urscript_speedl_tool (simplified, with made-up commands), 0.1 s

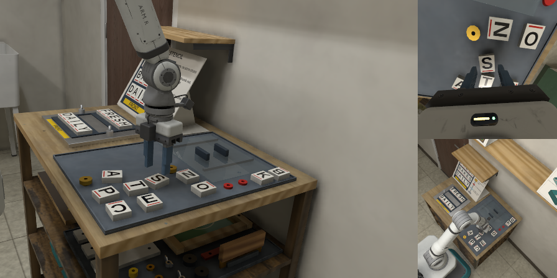R -92 376 805, 0 100 0, 78 0 -62, 48. Base. Camera 434, 3 35 94, 100 -9 0

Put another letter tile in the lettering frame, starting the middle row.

speedl(in_tool([-0.001, 0.002, 0.005, 0.00, 0.00, 0.00]), a=5)
rq_move(144)
set_base([0.000, 0.000, 0.00])
